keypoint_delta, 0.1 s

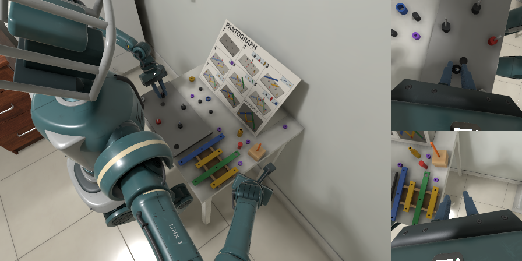R 169 811 257, 26 86 43, 86 -1 -50, 31. L -185 879 703, 30 87 -39, -80 1 -60, 21. Base. Camera 928, -3 87 50, 100 4 0

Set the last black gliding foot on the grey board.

L498501498501500501495500494 B500500500
